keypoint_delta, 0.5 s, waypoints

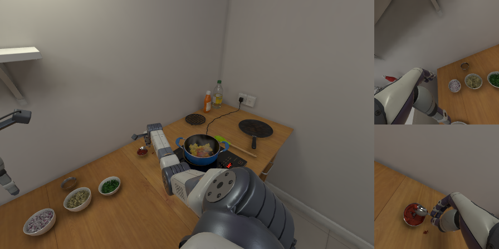R -244 634 739, -7 99 8, -48 -10 87, 2, tips 15 39 125, 24 55 125, 6 55 126, -11 43 57, -22 41 52. L -468 331 244, 0 100 0, 89 0 -45, 96, tips 15 12 123, 21 -106 124, 4 -106 125, -13 -107 122, -28 -104 102. Base. Head -63 33. Camera 1498, 0 55 84, 100 0 0

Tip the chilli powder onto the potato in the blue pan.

R500500500498499504502500496t500510497i499496498m499494497r500500500l501500500 B500500500
